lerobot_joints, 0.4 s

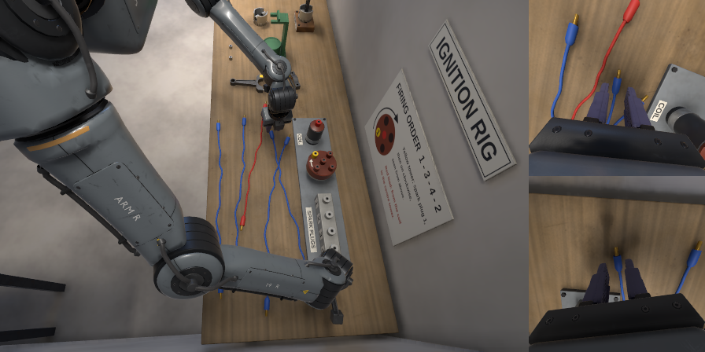R joints 20 27 -29 49 -35 -51 -59, 465 -399 63, 7 -18 -98, -94 -33 0, 28. L joints 6 16 -41 74 -36 -75 -2, 321 154 63, -5 20 -98, 97 24 0, 28. Torso joints 737. Base. Camera 263 -459 925, 4 43 -90, 100 4 6
{"right_j1.pos": 20.1, "right_j2.pos": 26.9, "right_j3.pos": -28.6, "right_j4.pos": 49.0, "right_j5.pos": -35.0, "right_j6.pos": -50.5, "right_j7.pos": -59.3, "right_grip.pos": 30, "left_j1.pos": 6.1, "left_j2.pos": 15.5, "left_j3.pos": -41.2, "left_j4.pos": 73.7, "left_j5.pos": -35.6, "left_j6.pos": -75.2, "left_j7.pos": -2.0, "left_grip.pos": 30, "t1.pos": 737.4, "forward.pos": 0.0, "left.pos": 0.0, "turn_left.pos": 0.0}

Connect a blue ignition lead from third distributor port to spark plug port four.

{"right_j1.pos": 22.1, "right_j2.pos": 24.4, "right_j3.pos": -31.6, "right_j4.pos": 42.2, "right_j5.pos": -29.9, "right_j6.pos": -47.5, "right_j7.pos": -61.3, "right_grip.pos": 30, "left_j1.pos": 8.4, "left_j2.pos": 15.3, "left_j3.pos": -45.2, "left_j4.pos": 68.4, "left_j5.pos": -32.4, "left_j6.pos": -70.8, "left_j7.pos": -2.9, "left_grip.pos": 30, "t1.pos": 737.3, "forward.pos": 0.0, "left.pos": 0.1, "turn_left.pos": 0.0}
